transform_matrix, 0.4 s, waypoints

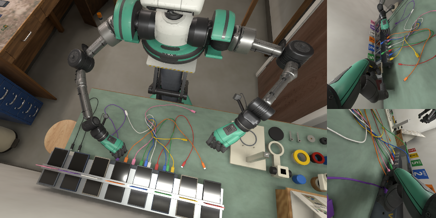R 579 -174 31, 51 3 -86, 0 100 3, 0, tips 18 36 106, 19 55 107, 7 44 74, -10 40 66, -21 39 59. L 483 281 230, 33 15 -93, -42 91 0, 14, tips 17 -26 106, 17 -68 108, 6 -44 75, -10 -40 66, -21 -39 60. Base. Camera 672 90 909, -41 -9 -91, -20 98 0
right matrix: -0.862 -0.002 0.507 0.579 0.013 1.000 0.027 -0.174 -0.507 0.030 -0.862 0.031; gripper: 0.000; thumb: 0.018 0.036 0.106; index: 0.019 0.055 0.107; middle: 0.007 0.044 0.074; ring: -0.010 0.040 0.066; little: -0.021 0.039 0.059
left matrix: -0.843 -0.423 0.333 0.483 -0.394 0.906 0.153 0.281 -0.366 -0.002 -0.931 0.230; gripper: 0.014; thumb: 0.017 -0.026 0.106; index: 0.017 -0.068 0.108; middle: 0.006 -0.044 0.075; ring: -0.010 -0.040 0.066; little: -0.021 -0.039 0.060
base: 0.000 0.000 0.000

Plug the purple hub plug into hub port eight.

right matrix: -0.862 -0.003 0.508 0.586 0.013 1.000 0.027 -0.169 -0.508 0.030 -0.861 0.031; thumb: 0.018 0.037 0.107; index: 0.018 0.059 0.108; ring: -0.010 0.040 0.067
left gripper: 0.015; index: 0.018 -0.068 0.107; middle: 0.006 -0.044 0.074; little: -0.022 -0.039 0.059
base: 0.000 0.001 0.000
